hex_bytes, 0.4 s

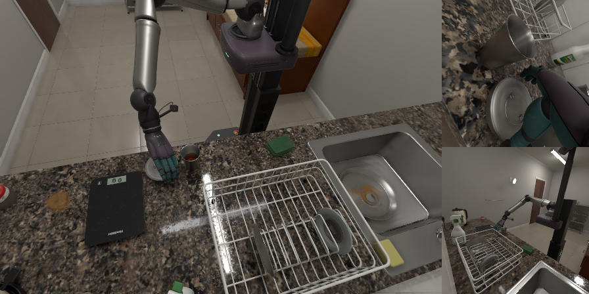R -169 658 377, -19 96 -19, 67 -1 -74, 96, tips 14 -27 114, 21 120 115, 4 122 116, -12 122 112, -29 118 92. Camera 679, 5 82 58, 100 -6 0

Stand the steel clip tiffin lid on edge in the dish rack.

80B8058108008008000007FF81A8168007B88368007AE8308017B38377FD7BC844
